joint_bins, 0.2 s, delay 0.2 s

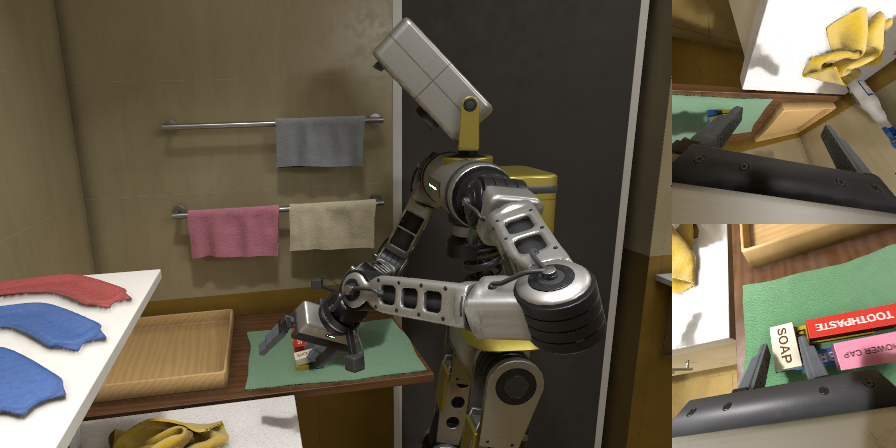R joints 23 15 -68 111 -7 -84 -118, 391 15 40, 63 14 -77, 17 -98 -3, 40. L joints 7 79 -29 132 50 -39 -16, 409 239 154, 61 -38 -70, 79 41 46, 110. Torso joints 487. Base. Camera 332 1020 571, -1 -97 -23, -100 1 -3

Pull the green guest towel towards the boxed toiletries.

129 127 128 132 129 123 127 93 128 127 128 128 128 127 128 255 128 128 128 128
